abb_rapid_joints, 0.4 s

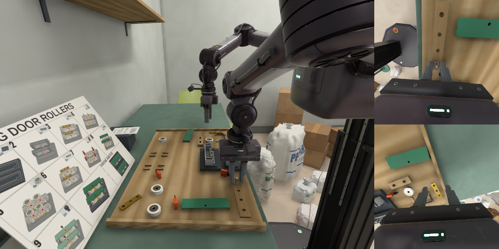R joints 118 56 -128 115 -70 7 -20, 425 -269 903, 0 0 -100, -26 -97 0, 45. L joints 102 37 -119 125 -67 -4 85, 353 131 852, 0 0 -100, 100 0 0, 18. Torso joints 707. Base. Camera 459 624 1221, 7 -93 -36, -100 -7 -4
T_ROB_R: MoveAbsJ [117.7,56.2,-128.4,115.5,-70.2,7.2,-19.7], vmax, fine, tool0;
T_ROB_R: g_MoveTo 45.3;
T_ROB_L: MoveAbsJ [102.2,36.6,-119.0,124.5,-66.8,-4.0,84.8], vmax, fine, tool0;
T_ROB_L: g_MoveTo 18.5;
Set_torso [707.5];
Set_base [0.0,0.0,0.0];

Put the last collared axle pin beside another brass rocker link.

T_ROB_L: MoveAbsJ [102.2,36.6,-119.0,124.5,-66.9,-3.9,84.8], vmax, fine, tool0;
T_ROB_L: g_MoveTo 0.5;
